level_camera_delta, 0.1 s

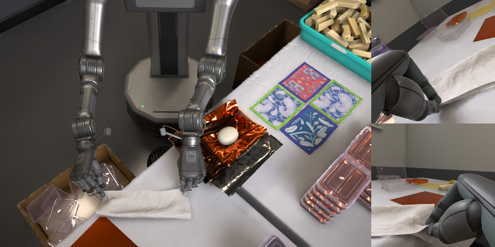R -269 1075 407, 47 66 -59, -31 -51 -81, 0, tips 13 48 148, 20 60 149, 7 54 74, -12 51 67, -26 50 60. L 17 1065 421, -7 94 -33, -8 33 94, 0, tips 11 -47 148, 21 -56 148, 7 -53 75, -12 -51 67, -26 -50 61. Camera 1842, 2 84 55, 100 -2 0

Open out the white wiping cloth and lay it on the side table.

R500500500t505495499i499509500m500500509r500498506l501497508 L500500500t506504499i498488501m500499509r500503510l501502508
